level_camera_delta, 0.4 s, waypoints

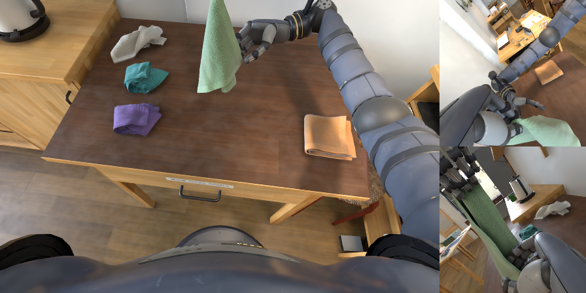R 56 366 453, -58 29 -76, -80 0 61, 22, tips 15 28 124, 21 65 126, 4 65 126, -13 62 122, -28 64 109. L 0 209 473, 0 100 0, -100 0 0, 0, tips 16 -40 125, 23 -52 126, 4 -49 124, -12 -47 122, -27 -49 109. Base. Head 0 62. Camera 1346, 0 88 47, 100 0 0

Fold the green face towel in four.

R504502500500500500499t500500500i500501499m500500499r500504500l500504500 L500500500500500500500t504464481i496522490m501508496r500500500l500499500 B500500500
